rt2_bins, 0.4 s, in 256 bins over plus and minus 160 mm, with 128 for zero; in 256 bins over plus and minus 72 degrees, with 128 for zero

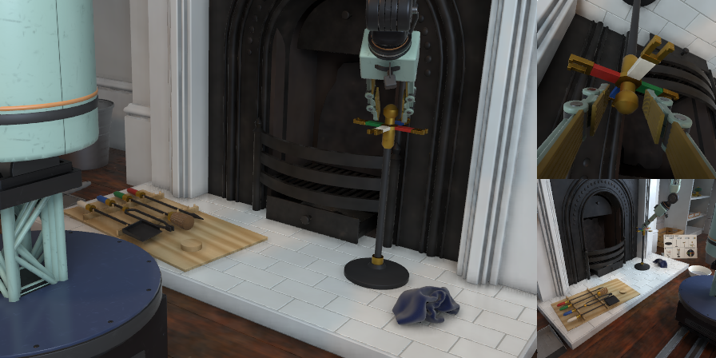R 825 -310 492, 65 23 -73, -33 94 0, 54. Base. Camera -618 -953 794, 79 54 -30, 58 -82 3

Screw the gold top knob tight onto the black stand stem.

0 132 130 131 121 153 128 168 128 128 128
